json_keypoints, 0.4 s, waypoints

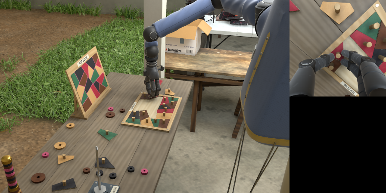R 610 -600 36, 0 0 -100, -60 80 0, 19, tips 0 -21 176, 15 20 178, -15 20 178. Base. Camera 358 1130 966, 15 -87 -48, -99 -17 0
{"arm": {"points": [610.2, -600.0, 156.3, 621.8, -615.7, 36.3, 598.5, -584.5, 36.2], "thumb": [0.0, -21.4, 176.5], "index": [15.2, 20.1, 178.2], "middle": [-15.2, 20.0, 177.9]}, "base": [0.0, 0.0, 0.000]}

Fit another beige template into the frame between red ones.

{"arm": {"points": [604.5, -603.2, 187.8, 616.7, -618.3, 67.8, 592.5, -587.9, 67.8], "thumb": [0.0, -21.5, 176.5], "index": [15.2, 19.6, 178.2], "middle": [-15.2, 19.6, 177.8]}}
